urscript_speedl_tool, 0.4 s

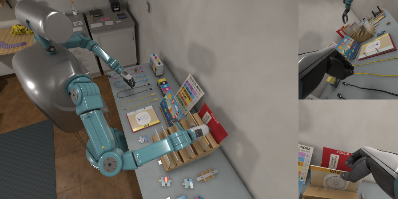R 267 711 341, 23 83 51, 95 -30 5, 26, tips 15 26 124, 21 67 126, 4 68 126. L -132 899 795, 32 93 -19, -80 37 47, 0, tips 14 -39 123, 22 -48 125, 4 -49 125. Base. Camera 1020, 1 80 59, 100 -1 0

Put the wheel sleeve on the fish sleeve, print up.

speedl(in_tool([-0.048, 0.040, 0.029, -0.08, 0.00, -0.26]), a=5) # right
rq_move(185) # right
set_thumb([0.000, 0.000, 0.000]) # right
set_index([0.000, 0.000, 0.000]) # right
set_middle([0.000, 0.000, 0.000]) # right
speedl(in_tool([0.000, 0.000, 0.000, 0.00, 0.00, 0.00]), a=5) # left
rq_move(255) # left
set_thumb([0.000, 0.000, 0.000]) # left
set_index([0.000, 0.000, 0.000]) # left
set_middle([0.000, 0.000, 0.000]) # left
set_base([0.000, 0.000, 0.000])
